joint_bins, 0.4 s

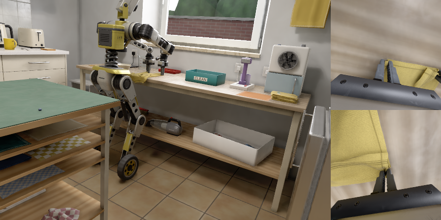R joints 68 6 -78 52 67 -84 -48, 540 -42 795, 0 0 -100, 100 6 0, 7. L joints 82 20 -107 66 92 -69 50, 532 121 794, 0 -1 -100, 6 -100 1, 10. Torso joints 396. Base. Camera -1353 -1383 1121, 80 54 -28, 58 -81 8

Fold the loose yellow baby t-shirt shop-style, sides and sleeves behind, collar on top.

127 131 128 134 128 128 131 9 129 128 127 130 126 129 130 16 128 128 128 128
